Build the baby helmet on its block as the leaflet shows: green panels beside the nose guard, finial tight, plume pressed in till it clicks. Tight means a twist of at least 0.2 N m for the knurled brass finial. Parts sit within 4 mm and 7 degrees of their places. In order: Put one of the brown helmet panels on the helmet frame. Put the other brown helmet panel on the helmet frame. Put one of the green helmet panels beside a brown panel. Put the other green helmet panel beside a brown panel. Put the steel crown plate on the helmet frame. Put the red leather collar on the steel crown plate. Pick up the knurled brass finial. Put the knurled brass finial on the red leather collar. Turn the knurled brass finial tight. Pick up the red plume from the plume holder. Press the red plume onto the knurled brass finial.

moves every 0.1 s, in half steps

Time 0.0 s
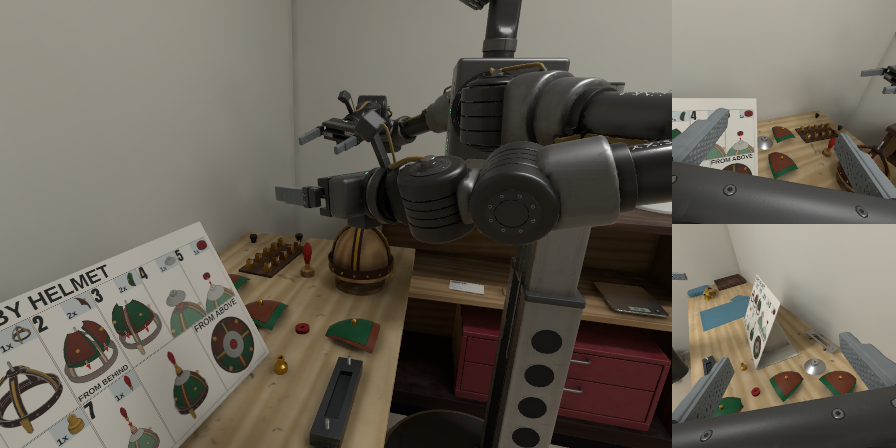C520 R490539505437527427423491564110e548545611 L493538393436514576577501564110e597510321

hold
R500496500 L500496500
R500484500e500484500 L500484500e500484500
R500468500e502468501 L500468500e500468500
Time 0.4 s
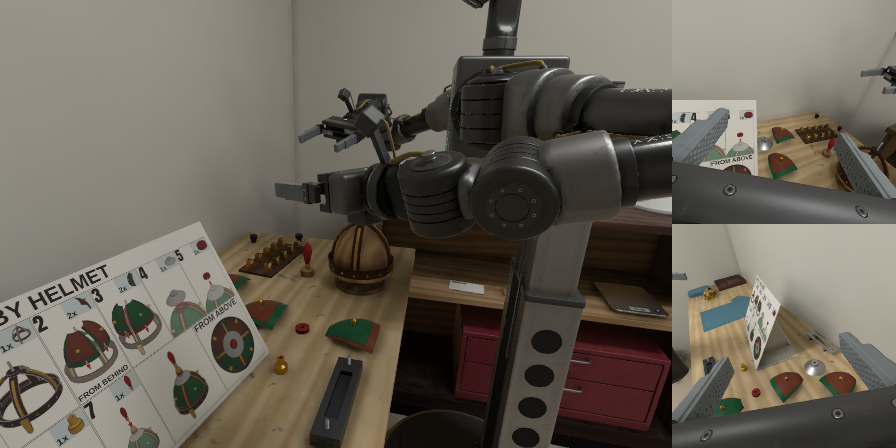C520 R490537505437527427423491564110e548544611 L493535393436514576577501564110e597509321

R500454500e502454501 L500454500e500454500
R502446501e498446501 L502446501e500450500
R502442501e493440502 L500442500e502446501
R500450500e496450501 L500450500e502452501
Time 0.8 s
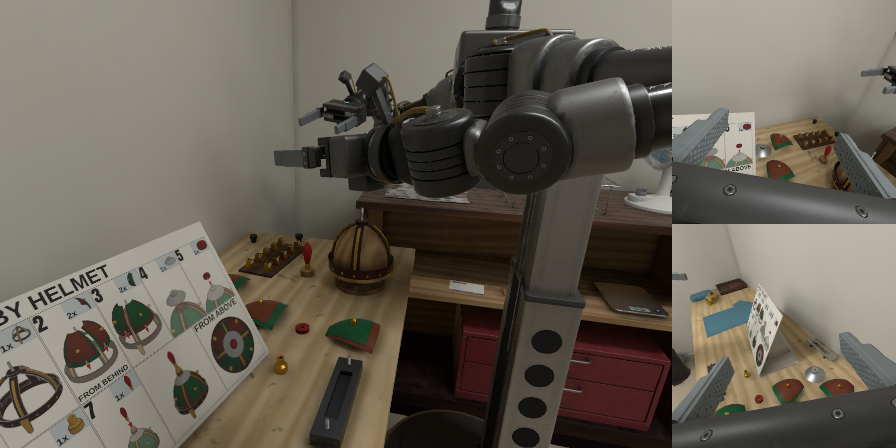C520 R490526505437527427423491564110e547533611 L493524393436514576576501564110e597499321

R500456500e498458499 L500456500e500458500
R500458500e501460498 L500458500e500458500
R500458500e502458501 L500458500e500458500
R500456500e500456500 L500456500e500456500
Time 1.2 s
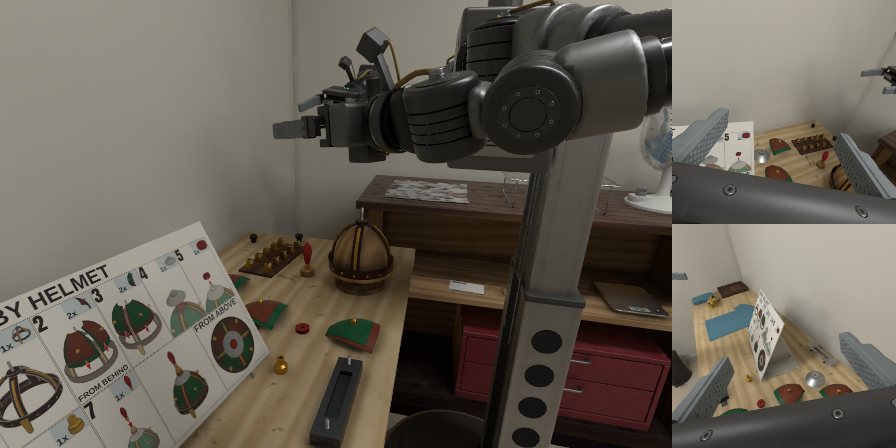C520 R490517505437527427423491564110e547524611 L493516393436514576576501564110e597490321

R500454500e500454500 L500456500e500456500
R500462500e504464499 L500464500e498458499
R500478500e509478499 L500478500e498470499
Re506494500
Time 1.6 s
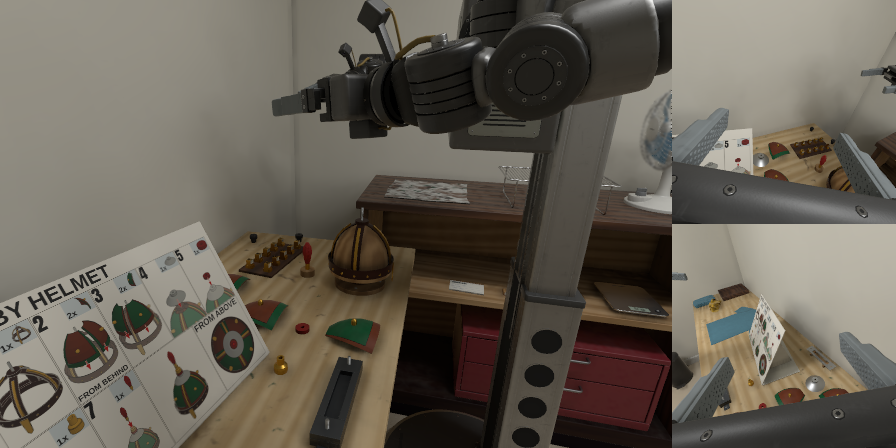C520 R490510505437527427423491564110e548517611 L493509393436514576577501564110e597482321

L500498500
hold
hold
hold
B500500502
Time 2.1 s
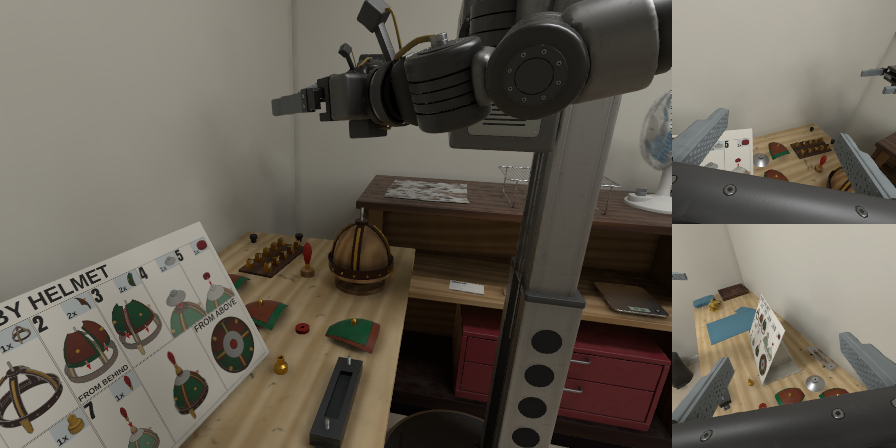C520 R490511505437527427423491564110e548517611 L493509393436514576577501564110e597482321

B500500511
B500500525
B500500539
L501500496 B500500550
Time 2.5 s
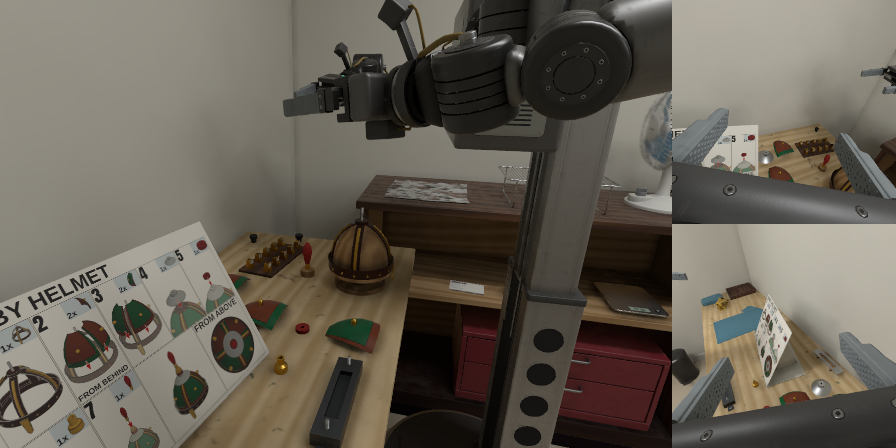C520 R488511498442527423419491558110e539517608 L499509387431514571572501569110e607482321

L503500497 B500500559
R501500498 B500500568
R501500498 B500500574
B500500576
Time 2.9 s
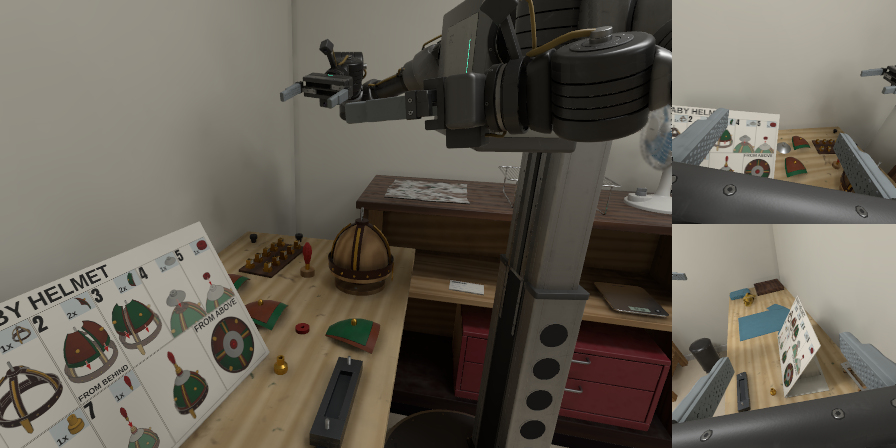C520 R484511476458527414410491542110e513517594 L517509369419514557557501582110e635482326

L501500498 B500500576
B500500574
R500498500 B500500568
B500500560
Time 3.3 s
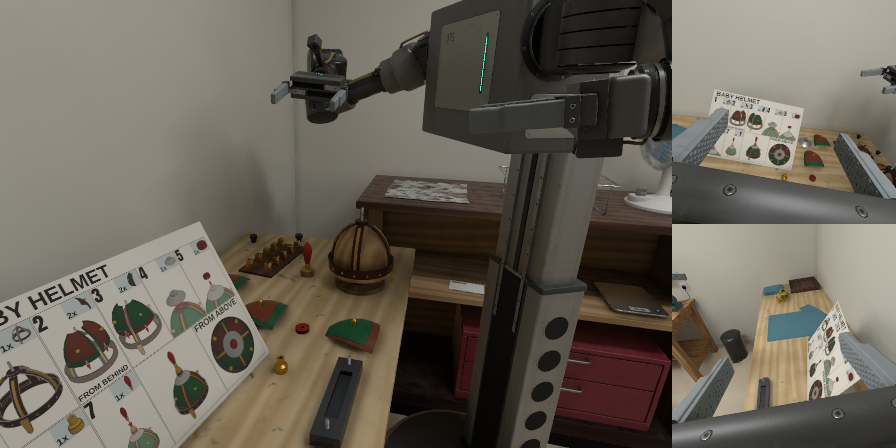C520 R485511451477527406403491521110e487517572 L540509354408514538538501592110e665482338

B500500550
L499498504 B500500540
R499500504 L497498503 B500500528
B500500514
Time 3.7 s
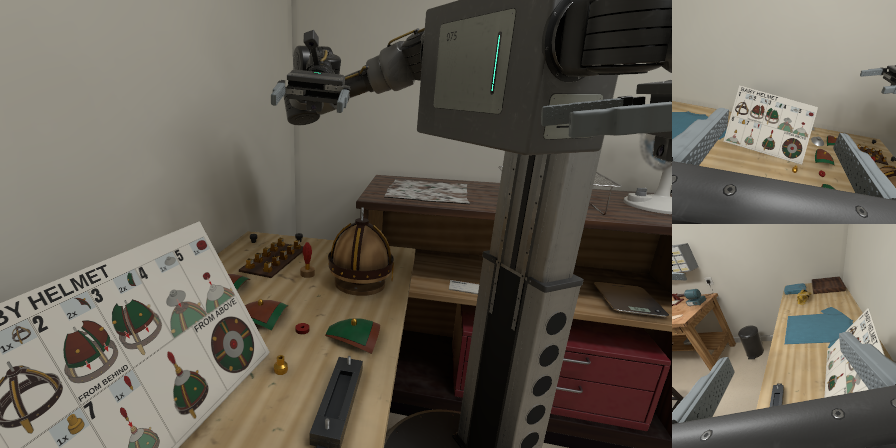C520 R488510438488527404401491510110e475517558 L554509348405514527527501596110e681482348

R499500504 L498500501
hold
hold
hold
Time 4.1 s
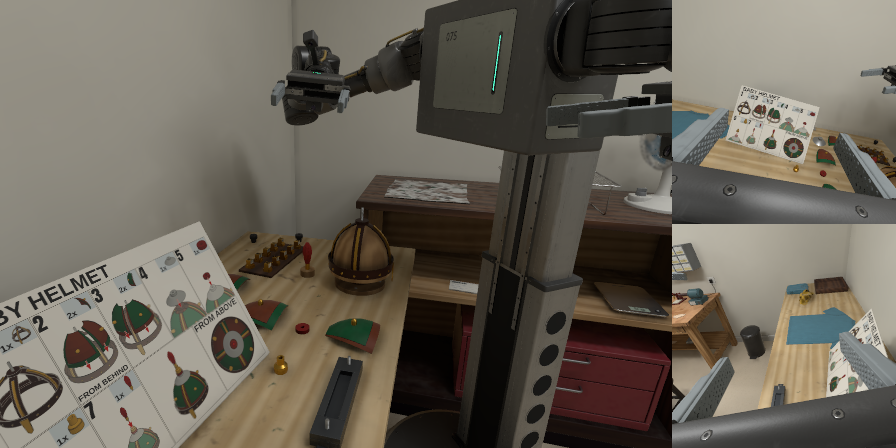C520 R488511437490527404401491508110e475517558 L555509348404514525526501597110e682482348

L500500500
hold
hold
R488502498501506496460
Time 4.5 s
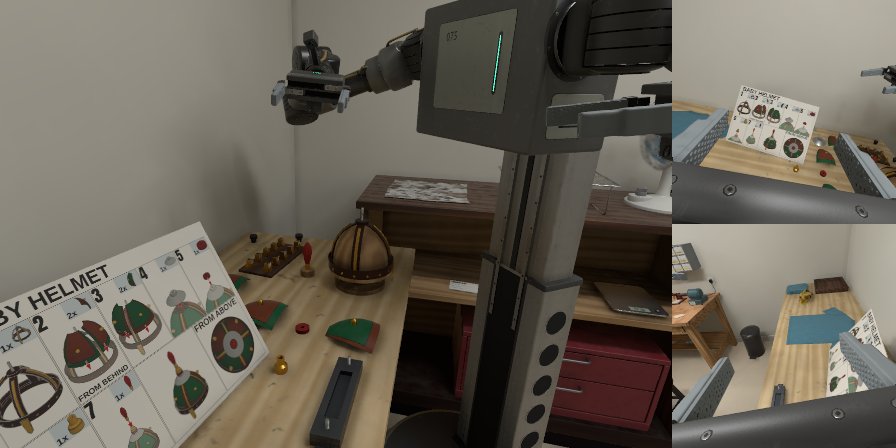C520 R488511437490527404401491508110e475517558 L555509348404514525526501597110e681482348

R476506495504512495460
R468514496507518492460
R463522499508522488460
R454532507508528486460
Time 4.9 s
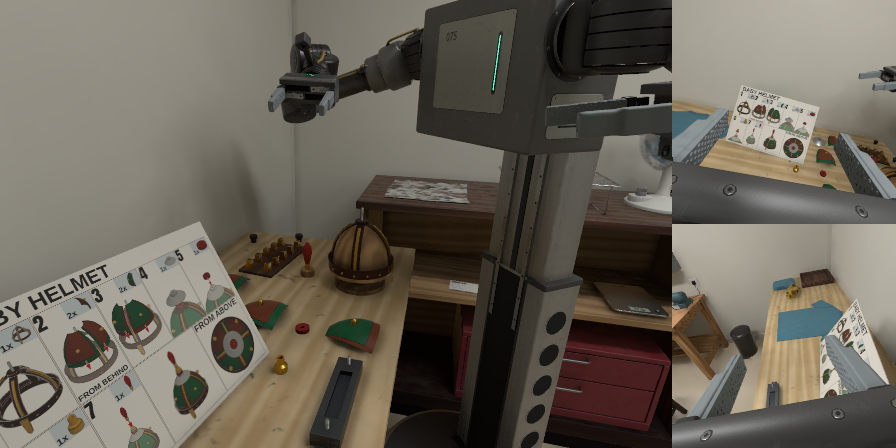C520 R482513437481531407402497519076e473515555 L555509348404514525526501597110e681482348

R447542515511530485464
R445550523512532483500
R444556527512532483500
R443562531512534483500
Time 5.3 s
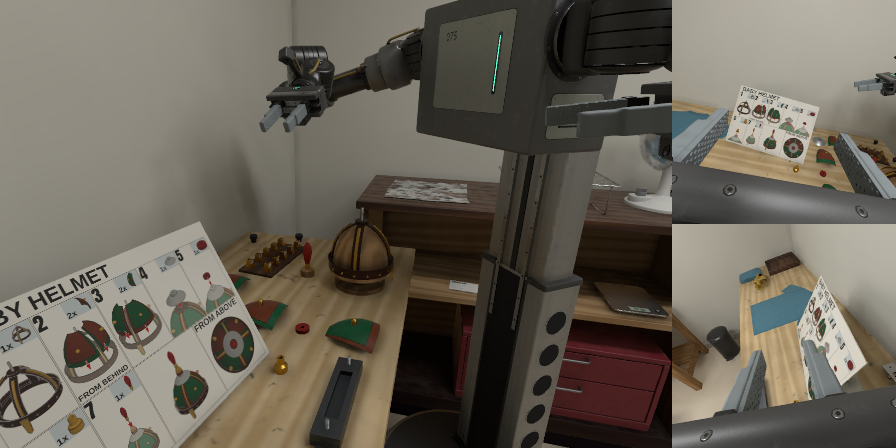C520 R471523440466541416409506540040e473513555 L555509348404514525526501597110e681482348

R443566535513534483500
R444570539513534483500
R445572544512534483500
R446578546512532483500
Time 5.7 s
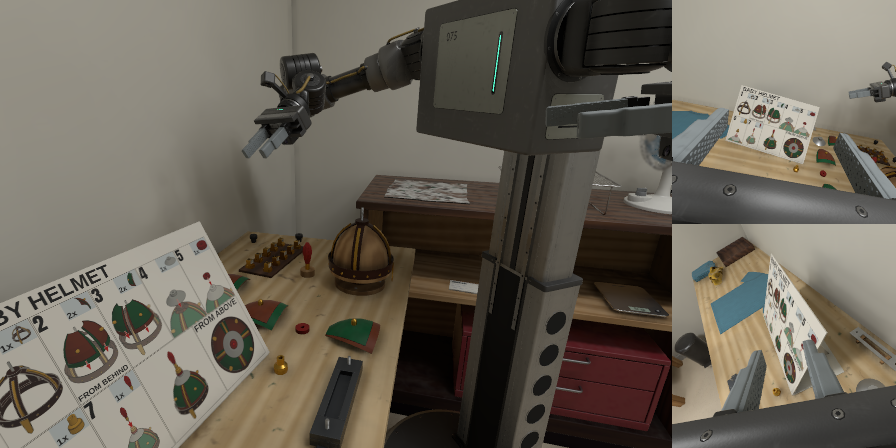C520 R461535447454551428420511559040e473514556 L555509348404514525526501597110e681482348

R446580548512532483500
R447582549512532483500
R449582551513534483500
R453584552513534483500
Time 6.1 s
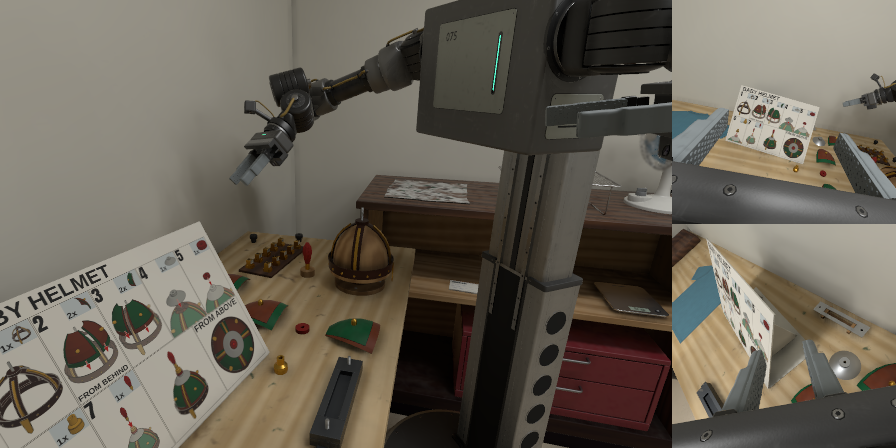C520 R449554458446564446440515578040e475518558 L555509348404514525526501597110e681482348

R455584553511534485500
R455586553511532485500e507514498
R456590556512532483500
R460586555512532483500
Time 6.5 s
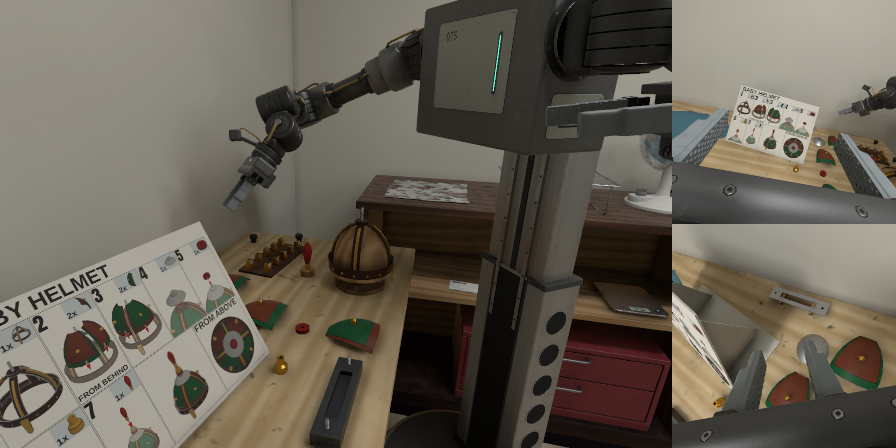C520 R439571469444575464461514591040e477521557 L555509348404514525526501597110e681482348

R465588554512534483500
R467586553513534483500
R472586552513532483500
R477582549511530485500
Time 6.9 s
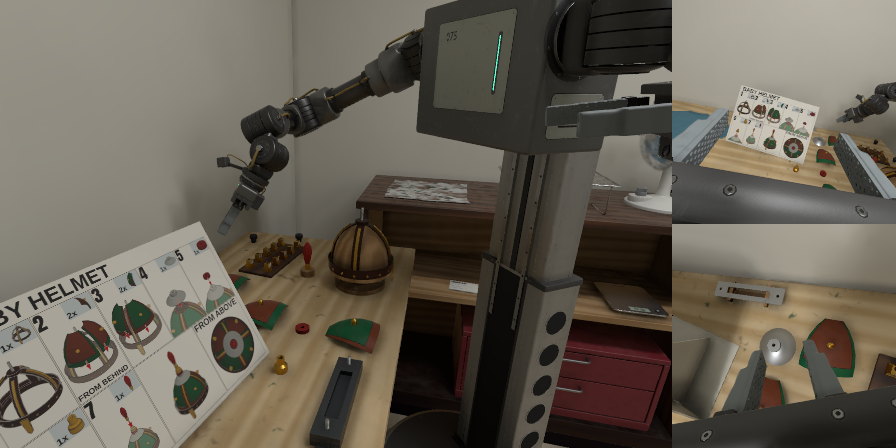C520 R433587479447583482482510598040e477526553 L555509348404514525526501597110e681482348

R484576545508528486500
R488568540510526488500
R492558533510524488500
R496548526507520490500
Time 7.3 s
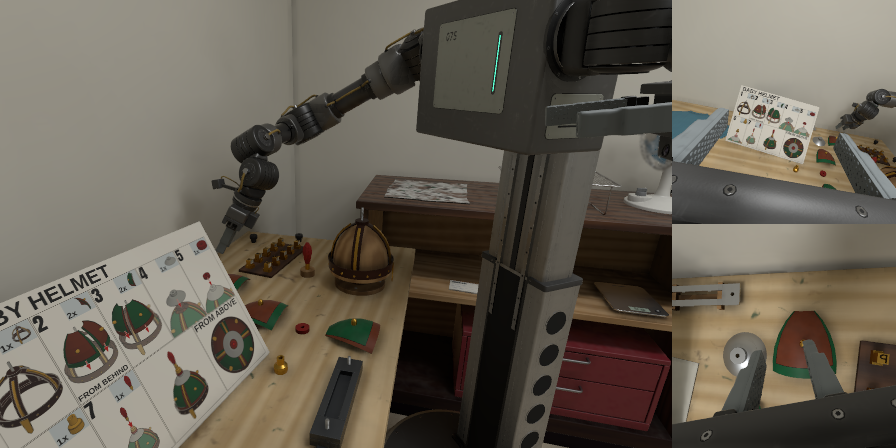C520 R429604488454589499504503600040e478530548 L555509348404514525526501597110e681482348

R500542521505516491500
R502536520504510495500
R504530516
R503518509
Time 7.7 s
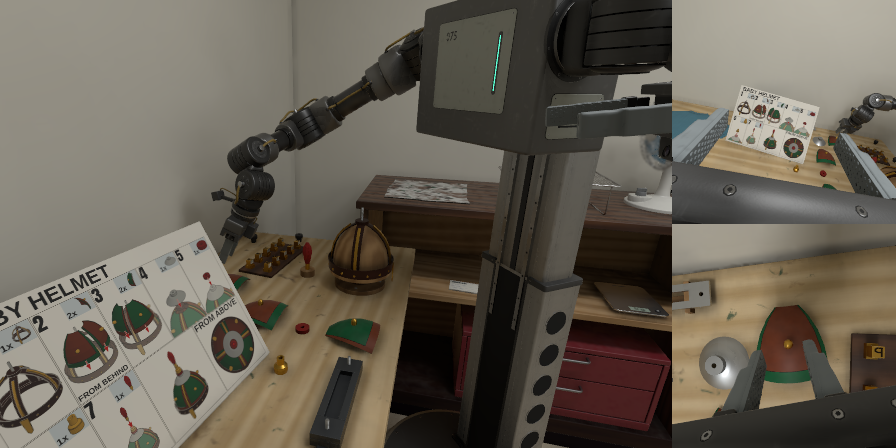C520 R430612492458591505512500599040e479533546 L555509348404514525526501597110e681482348

R501508502
hold
hold
hold
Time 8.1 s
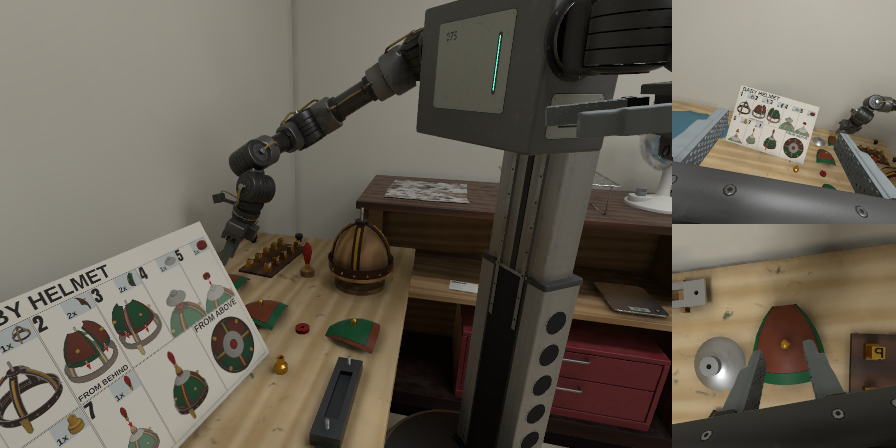C520 R430613492458591505512500599040e479533547 L555509348404514525526501597110e681482348

hold
R493518502
R485538502
R484546504
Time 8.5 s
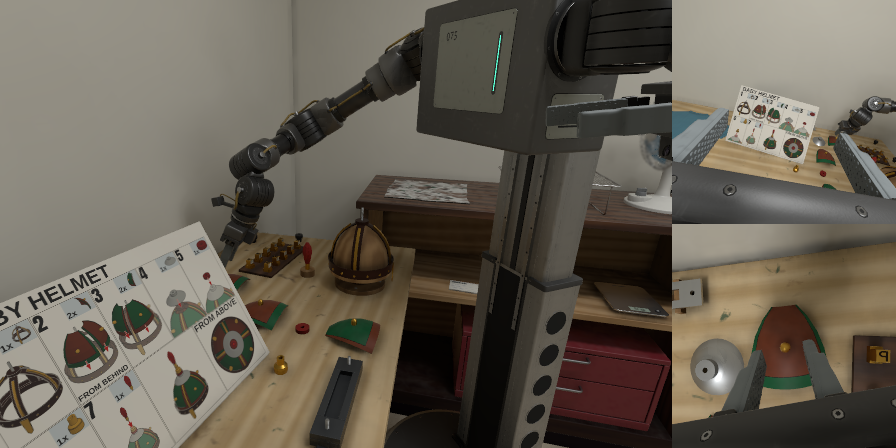C520 R428616493458591505512500599040e480534546 L555509348404514525526501597110e681482348

R485538502
R489530503
R492522500
hold
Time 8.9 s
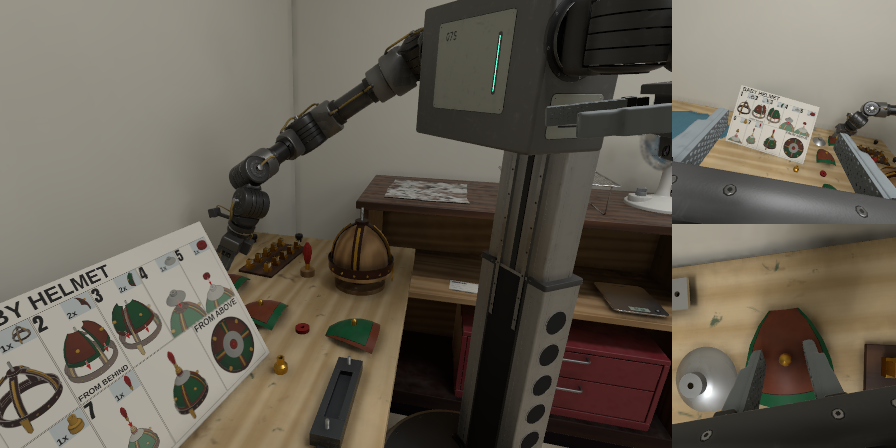C520 R426623493458591505512500599040e480536544 L555509348404514525526501597110e681482348

hold
R499500502
R499500502500502500460
hold
hold
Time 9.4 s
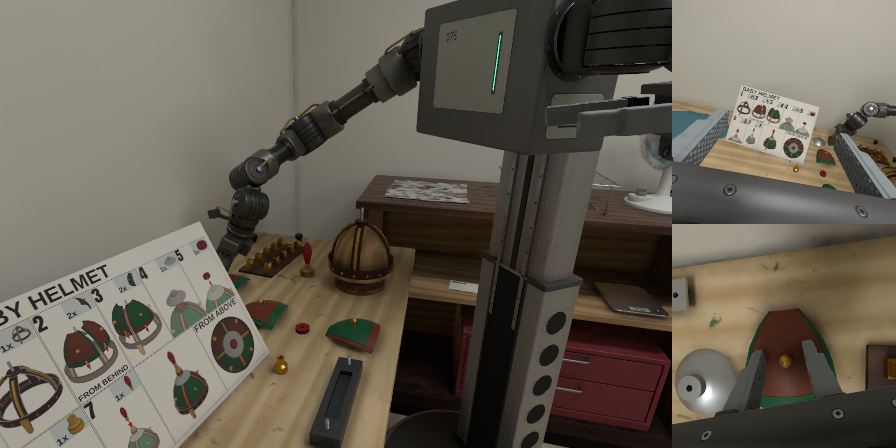C520 R426624493458591505513500599038e480536543 L555509348404514525526501597110e681482348

hold
hold
hold
R500496500
R500486500
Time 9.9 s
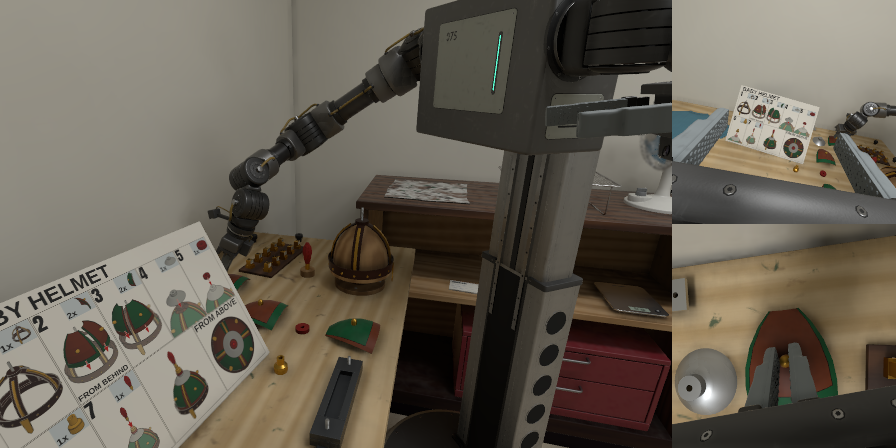C520 R426623493458591505513500599012e480536543 L555509348404514525526501597110e681482348

R500472500
R500460500
R500452500
R500450500
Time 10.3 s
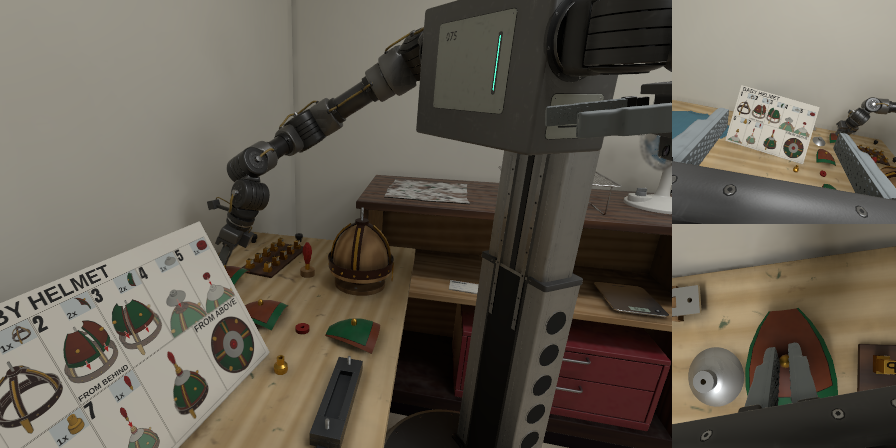C520 R426616493458591505513500599012e479533545 L555509348404514525526501597110e681482348

R500462500
R500482500
hold
hold
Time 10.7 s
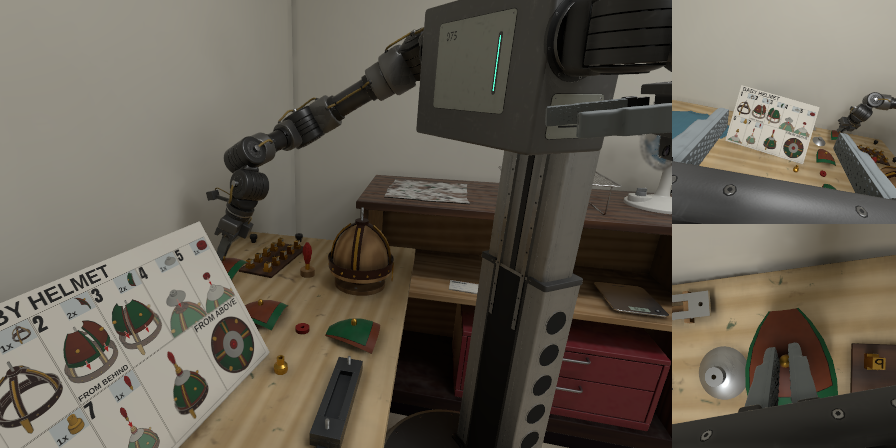C520 R426611493458591505513500599012e478532546 L555509348404514525526501597110e681482348

hold
R502486501497494503500
R504472501494490505500
R507464504489484507500
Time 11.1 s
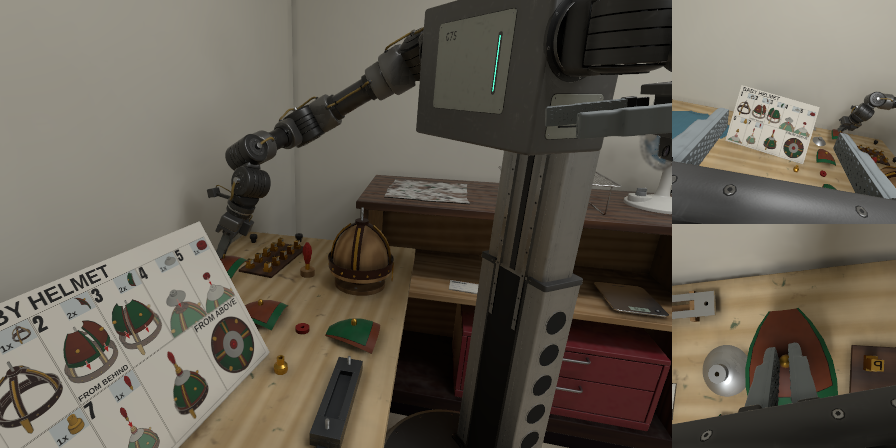C520 R426609493456590502509502600012e479531549 L555509348404514525526501597110e681482348

R512464508484478510500
R521464515481472513500
R528464517481468515500
R535464521481468515500
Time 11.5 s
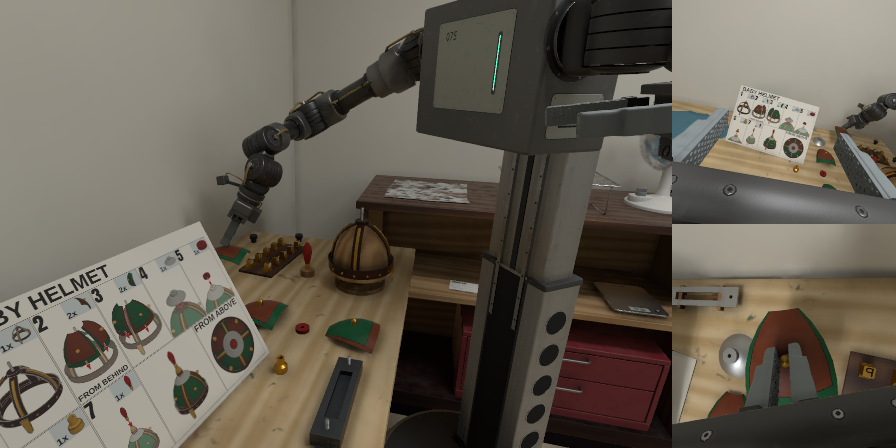C520 R430601495450585484491513599012e484527566 L555509348404514525526501597110e681482348

R541468523479468514500
R546470527479468514500
R549472530479466514500
R553474533478466516500
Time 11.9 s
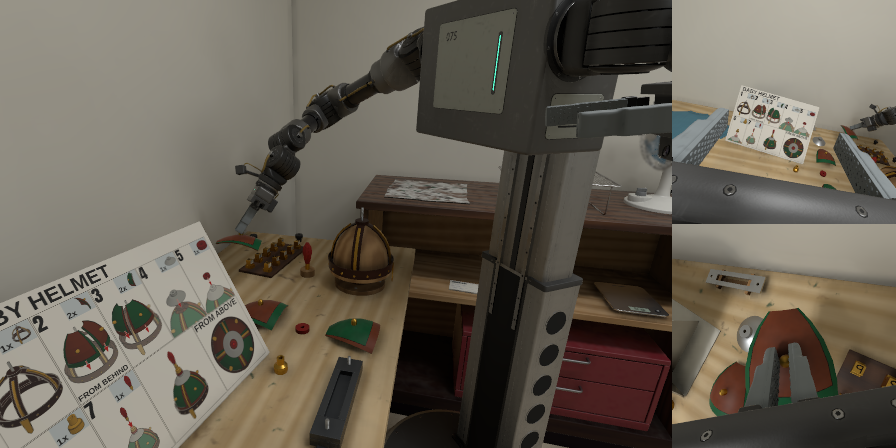C520 R439595500448577462468524591012e495521585 L555509348404514525526501597110e681482348

R554476535478466516500
R556478536479468514500
R560480537479468514500
R562482536479468514500
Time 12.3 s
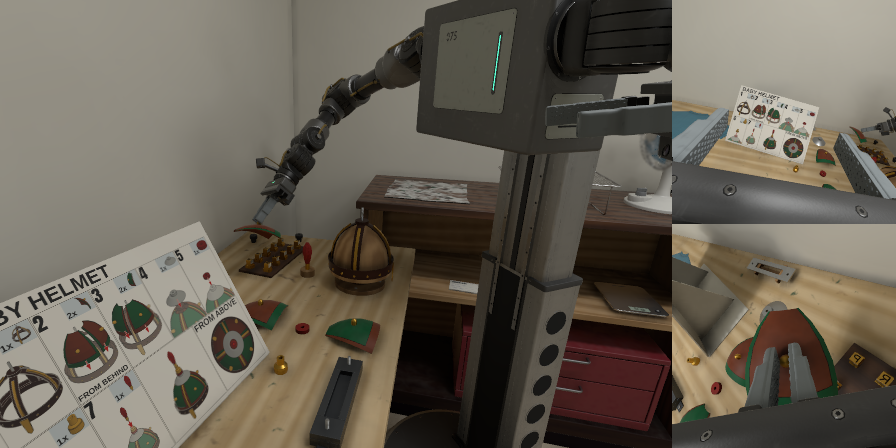C520 R450590507453564440445532577012e507513598 L555509348404514525526501597110e681482348

R562482538480468517500
R564484538480468517500
R566488539479468514500
R567490539479468514500
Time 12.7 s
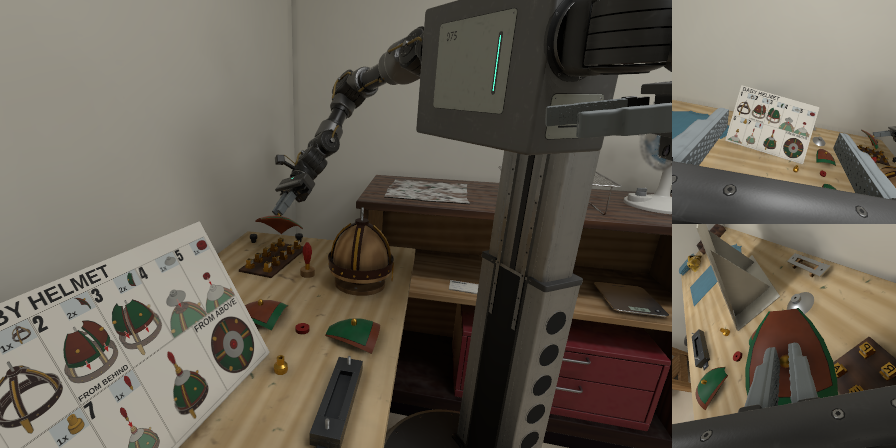C520 R463587515462549422426534558012e514506605 L555509348404514525526501597110e681482348

R567490539481468515500
R566492539481468515500
R568492537479466514500
R569494536479468514500
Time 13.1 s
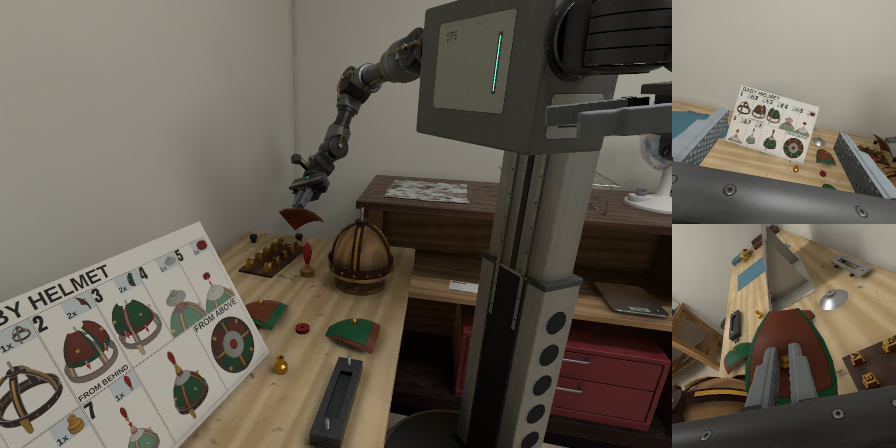C520 R477584523477534409412532534012e518503607 L555509348404514525526501597110e681482348

R567494535481468515500
R567496535481468515500
R563498532479468514500
R562500529479468513500
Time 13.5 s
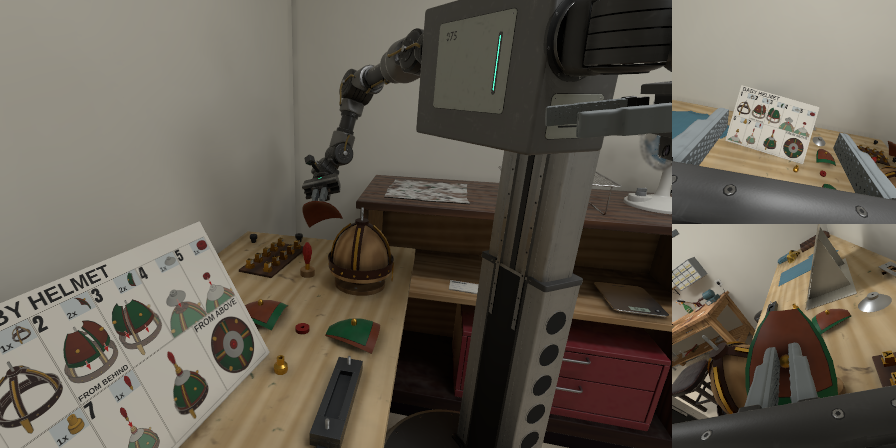C520 R490583530495520402404525510012e519505607 L555509348404514525526501597110e681482348

R563500527479466514500
R561500525481468515500
R556502521481468515500
R553504518481468515500
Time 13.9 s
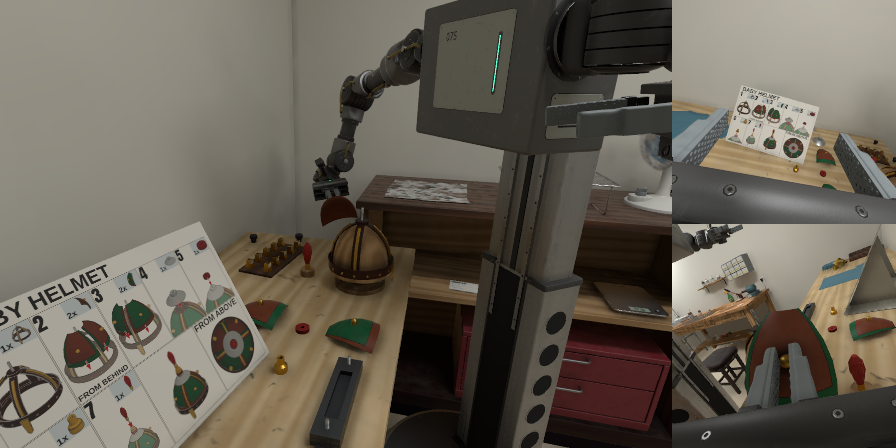C520 R503584536516506402402514485012e519510606 L555509348404514525526501597110e681482348

R550506515479468514500
R546508508481468513500
R539508503483470514500
R528508498484472512500
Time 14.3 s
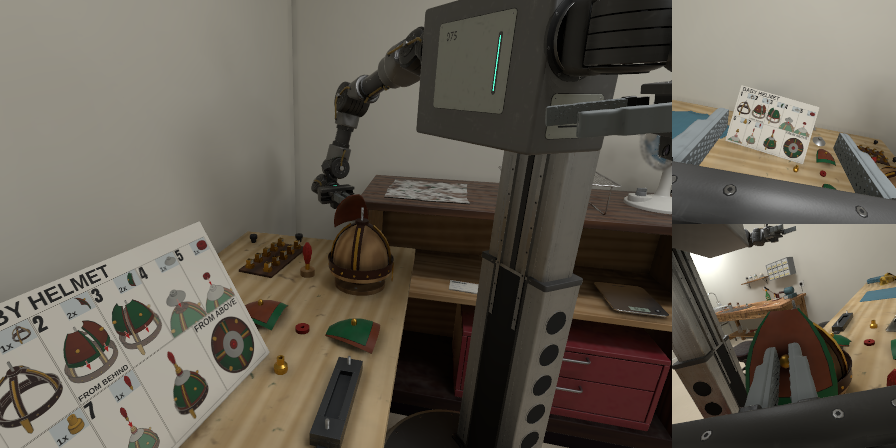C520 R512585538537496407407501463012e514514602 L555509348404514525526501597110e681482348

R523508494486476510500
R516508490489478509500
R512508489491482508500
R505510483492488506500
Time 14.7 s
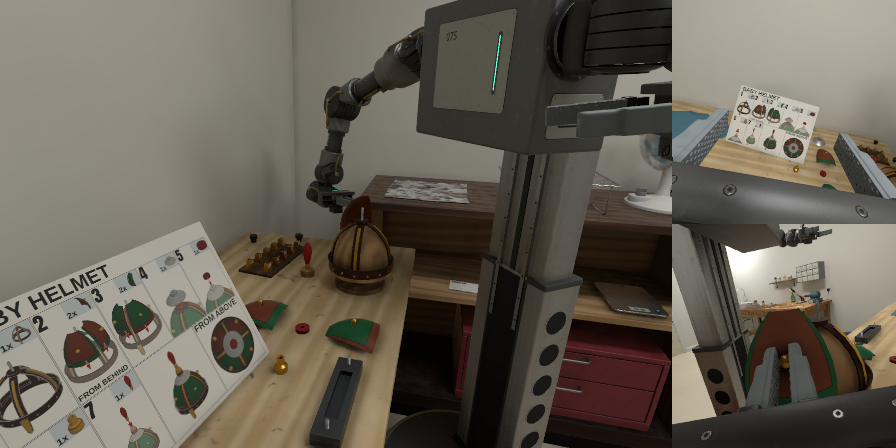C520 R516586537551491415414491449012e506517596 L555509348404514525526501597110e681482348

R503512478495494503500
R501508482
hold
hold
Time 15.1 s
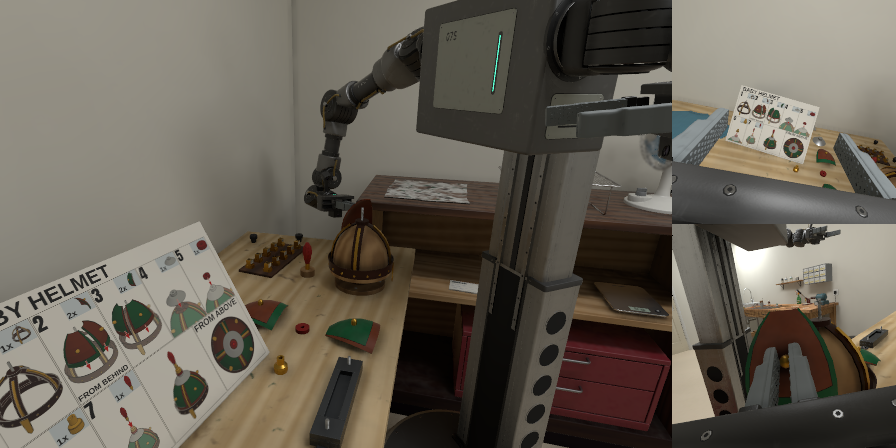C520 R517588534554490416416489447012e504520593 L555509348404514525526501597110e681482348

hold
R494500486
R485500468500498500500
R479502454
R475506451
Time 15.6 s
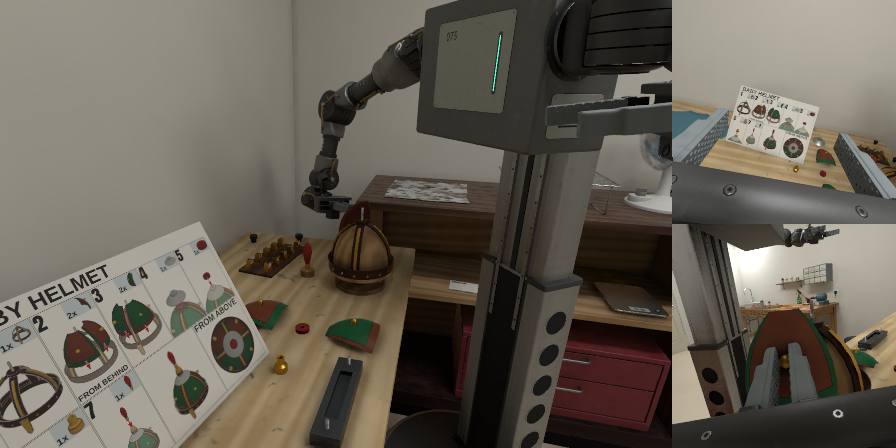C520 R514588528555490417416489446012e502521591 L555509348404514525526501597110e681482348

R479512452502500501500
R482514457
R487518467
R493520475
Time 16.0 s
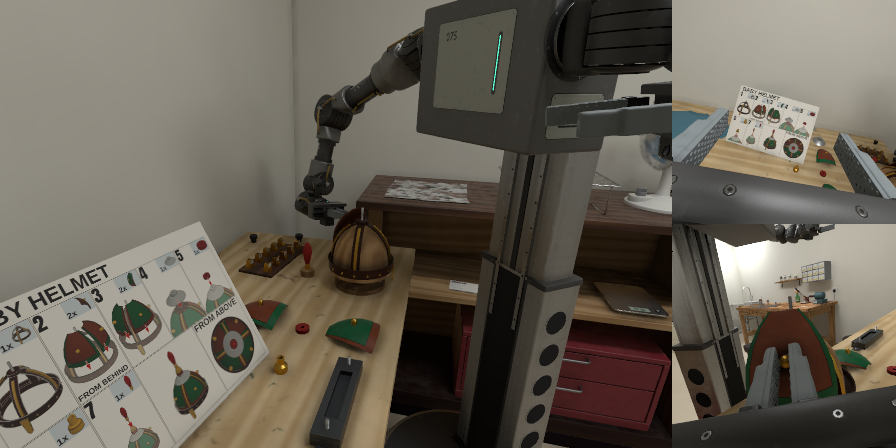C520 R510591519555491417416489446012e499525586 L555509348404514525526501597110e681482348

R496520484
R499518489
R501516496
R501514498
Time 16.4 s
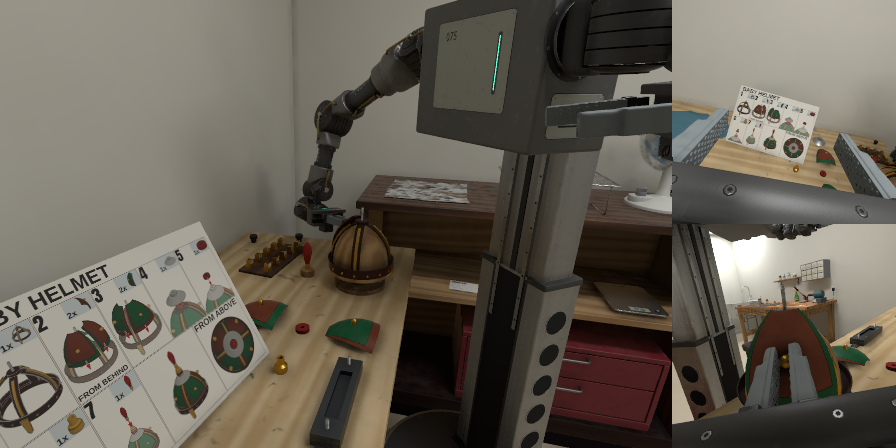C520 R510595517555491417416489446012e500529584 L555509348404514525526501597110e681482348

R500514500
R500514500
R500514500
R500512500
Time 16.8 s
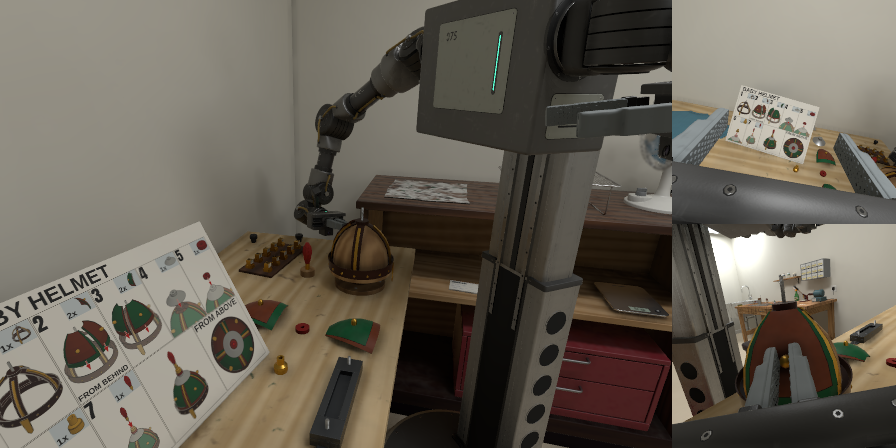C520 R510598517555491417416489446012e500531582 L555509348404514525526501597110e681482348

hold
hold
hold
R500500500500500500517
hold
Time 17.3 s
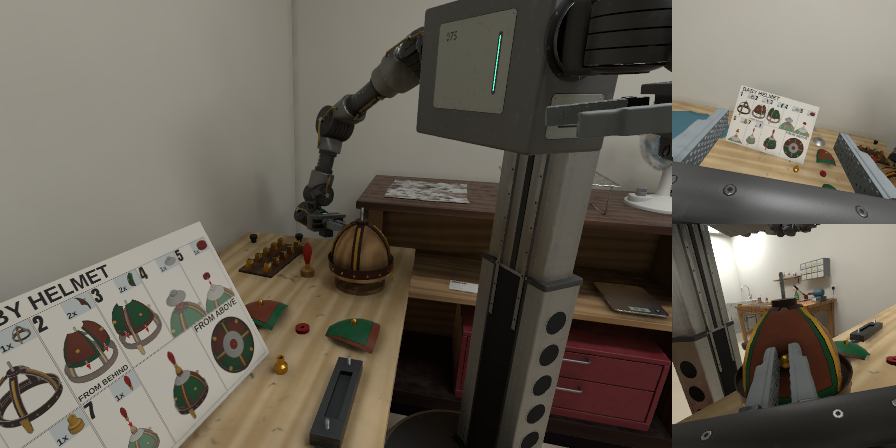C520 R510599517555491417416489446013e501532582 L555509348404514525526501597110e681482348

hold
hold
R496500507
R491500516
